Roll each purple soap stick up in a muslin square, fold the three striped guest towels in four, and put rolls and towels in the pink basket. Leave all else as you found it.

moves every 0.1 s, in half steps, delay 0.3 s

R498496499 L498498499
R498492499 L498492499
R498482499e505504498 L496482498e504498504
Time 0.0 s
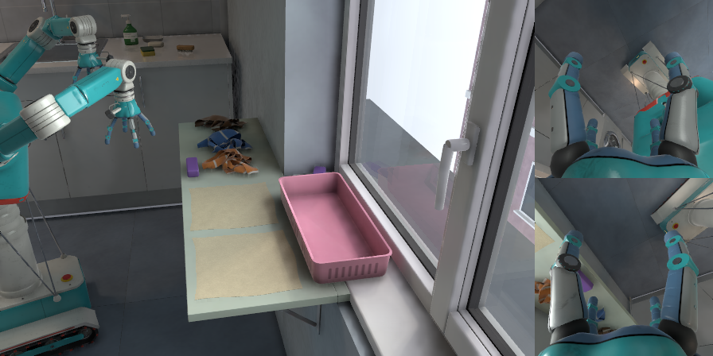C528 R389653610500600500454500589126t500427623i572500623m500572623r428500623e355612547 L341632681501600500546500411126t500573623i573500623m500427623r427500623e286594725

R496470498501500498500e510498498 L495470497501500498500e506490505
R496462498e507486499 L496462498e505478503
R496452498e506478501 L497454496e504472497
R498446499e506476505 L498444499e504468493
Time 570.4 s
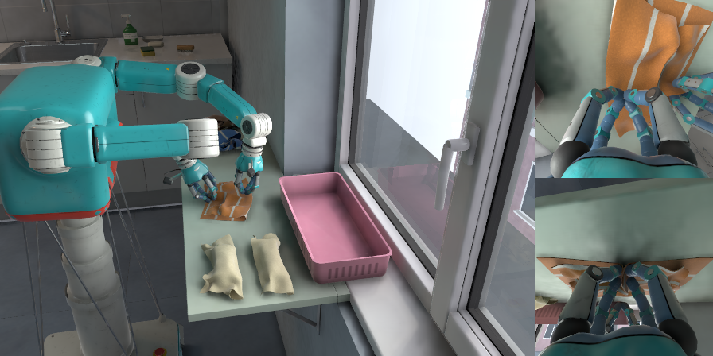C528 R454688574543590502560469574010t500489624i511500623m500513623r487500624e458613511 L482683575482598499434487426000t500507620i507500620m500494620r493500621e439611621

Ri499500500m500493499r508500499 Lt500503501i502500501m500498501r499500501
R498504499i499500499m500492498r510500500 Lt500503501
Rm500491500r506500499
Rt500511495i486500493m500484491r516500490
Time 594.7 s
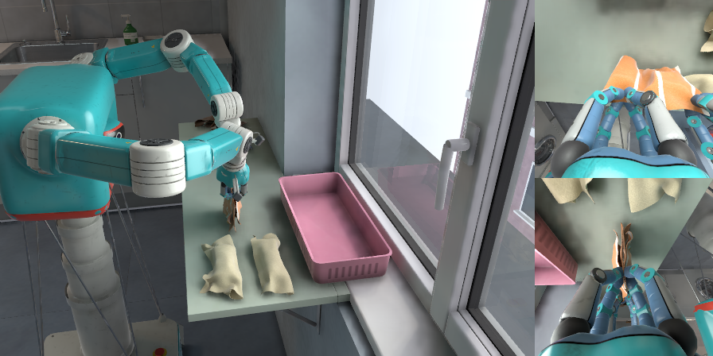C528 R476659529492590544420468551005t500493623i508500623m500511626r493500624e450596441 L472659554498599510581508442006t500510625i508500623m500491624r492500624e436584607

hold
hold
hold
R492502498499498497500 L491502500
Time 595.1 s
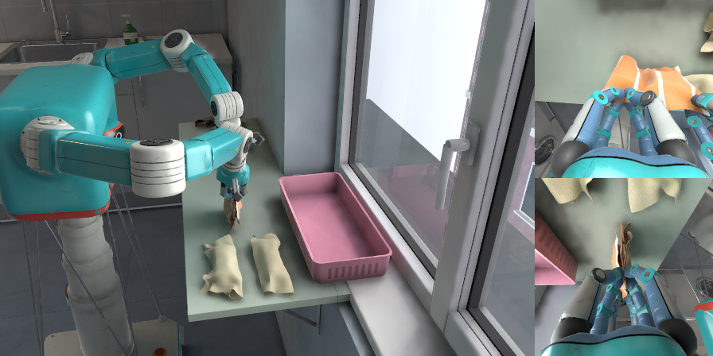C528 R476659529492590544420468551005t500493623i508500623m500511626r493500624e450596441 L472659554498599510581508442006t500510625i508500623m500491624r492500624e436584607

R486508497 L485508499
R478514496499500497500 L478514500499500497500
R474518494500500496500 L471518499500500496500
R471518495 L470518498500500496500
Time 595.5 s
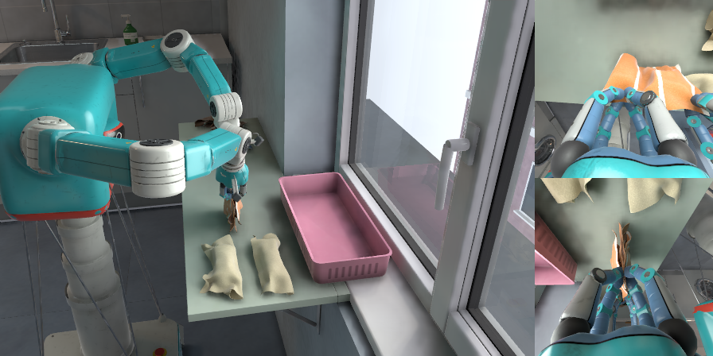C528 R474661529493590544419469550005t500493623i508500623m500511626r493500624e450597441 L471660554498599510581508443006t500510625i508500623m500491624r492500624e436584607

R471518495502500496500 L471518499500500496500
R471520495500500496500 L471520499498500495500
R471520495500500496500 L471520499
R472518493500500496500 L471518499499500497500
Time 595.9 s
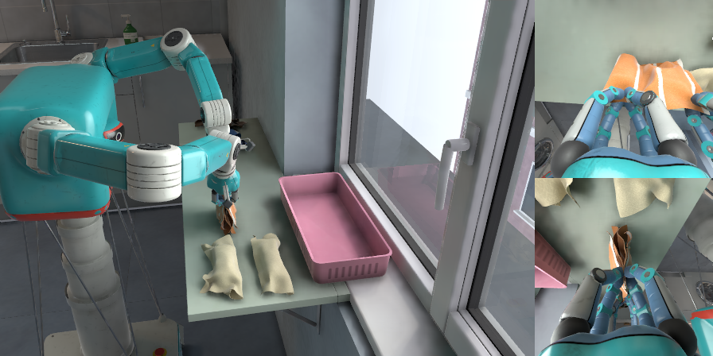C528 R470664528495590544419470550005t500493623i508500623m500511626r493500624e449597439 L466664553501600510582505442006t500510625i508500623m500491624r492500624e436583608

R474518494 L471520499500500496500
R471520495500500496500 L470520498500498496500
R471520495500500496500 L470520498500500496500
R472520493500500496500e496502494 L470518498500500496500
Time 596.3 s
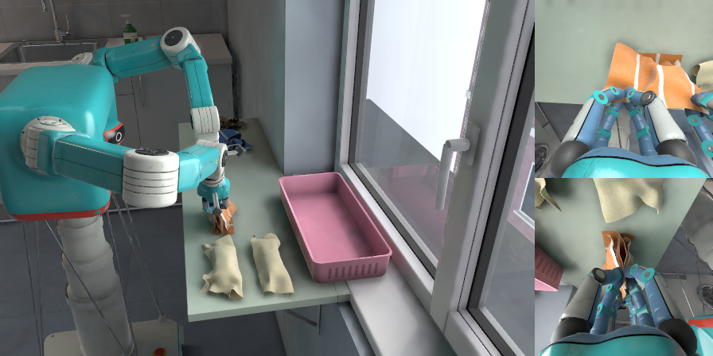C528 R463670527498589545418473550005t500493623i508500623m500511626r493500624e448600437 L459669552505599509582501442006t500510625i508500623m500491624r492500624e435582608

R472520493500500496500 L470520498498500495500
R471518495500500496500 L470520498
R471520495500500496500 L470518498500500496500
R472520493500500496500 L470520498500500496500
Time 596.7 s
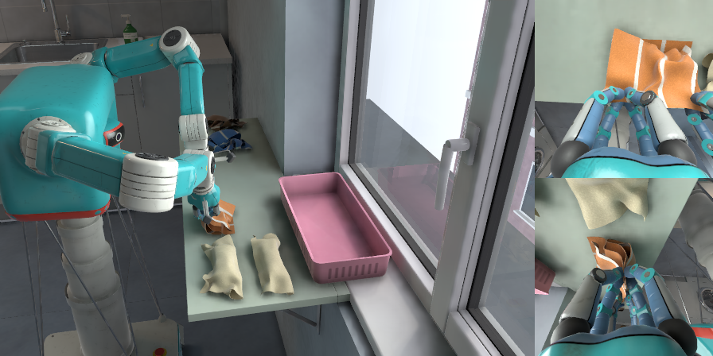C528 R457675527501589545417475550005t500493623i508500623m500511626r493500624e447601435 L453674551508599508582498442006t500510625i508500623m500491624r492500624e435582606

R471518495500500496500 L469520500500500496500e501508494
R471518495500500496500 L471518499498500495500e505518503
R471520495500500496500 L470520498e505518503
R472520493500500496500 L468520497500500496500e505522498
